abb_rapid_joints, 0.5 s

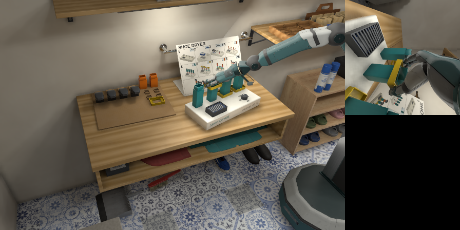R joints 32 52 73 -4 -53, 717 -432 967, 17 -67 -72, 99 13 10, 75, tips 16 2 125, 24 92 126, 6 90 125. Torso joints 628. Base. Camera 1389 670 1751, -29 -73 -62, -93 36 1
MoveAbsJ [32.0,52.3,72.7,-3.9,-52.7], vmax, fine, tool0;
g_MoveTo 74.6;
Set_thumb [15.7,1.5,124.7];
Set_index [23.9,92.3,125.6];
Set_middle [5.9,89.9,125.3];
Set_torso [628.4];
Set_base [0.0,0.0,0.0];

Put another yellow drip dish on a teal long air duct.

MoveAbsJ [32.1,58.6,71.8,-9.4,-52.8], vmax, fine, tool0;
g_MoveTo 59.8;
Set_thumb [16.8,14.5,125.5];
Set_index [23.8,84.4,125.6];
Set_middle [5.9,85.7,124.4];
Set_base [-0.2,0.0,0.0];
